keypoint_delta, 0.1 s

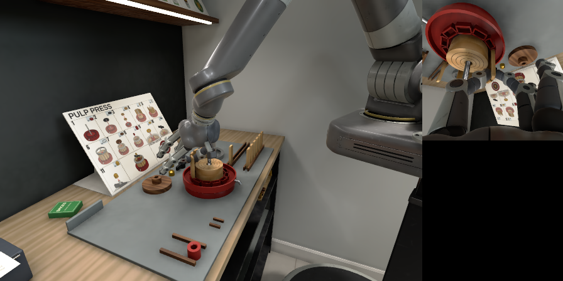R -63 305 663, -22 85 48, -93 -4 -36, 3, tips 0 -13 175, 30 97 176, 0 13 178, -30 95 176. Base. Camera 429, -1 35 94, 100 2 0

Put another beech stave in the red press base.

R500498500495500498504501501t500499500i500500500m500499500r500500500 B500500500
